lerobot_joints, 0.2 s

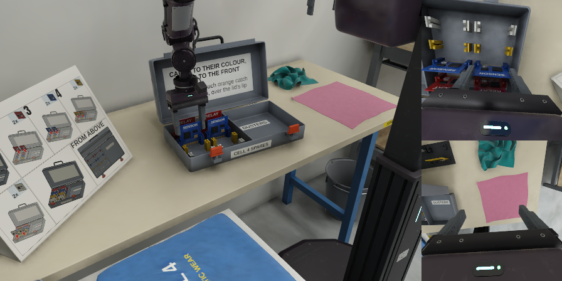R joints 120 41 -111 118 -79 19 165, 416 -152 328, 0 0 -100, 0 -100 0, 110. L joints 85 74 -123 99 -60 -4 -70, 339 417 69, -14 1 -99, 7 100 0, 70. Torso joints 883. Base. Camera -532 871 638, 73 -44 -53, -52 -86 0
{"right_j1.pos": 119.6, "right_j2.pos": 41.0, "right_j3.pos": -110.9, "right_j4.pos": 118.3, "right_j5.pos": -78.8, "right_j6.pos": 18.8, "right_j7.pos": 165.1, "right_grip.pos": 100, "left_j1.pos": 85.2, "left_j2.pos": 74.1, "left_j3.pos": -123.0, "left_j4.pos": 99.2, "left_j5.pos": -60.3, "left_j6.pos": -4.3, "left_j7.pos": -70.0, "left_grip.pos": 63, "t1.pos": 882.9, "forward.pos": 0.0, "left.pos": 0.0, "turn_left.pos": 0.0}

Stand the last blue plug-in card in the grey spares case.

{"right_j1.pos": 119.6, "right_j2.pos": 41.1, "right_j3.pos": -110.9, "right_j4.pos": 118.3, "right_j5.pos": -78.8, "right_j6.pos": 18.8, "right_j7.pos": 165.1, "right_grip.pos": 100, "left_j1.pos": 81.3, "left_j2.pos": 74.0, "left_j3.pos": -119.2, "left_j4.pos": 98.4, "left_j5.pos": -60.3, "left_j6.pos": -5.0, "left_j7.pos": -70.7, "left_grip.pos": 59, "t1.pos": 883.4, "forward.pos": -0.2, "left.pos": 0.0, "turn_left.pos": 0.0}
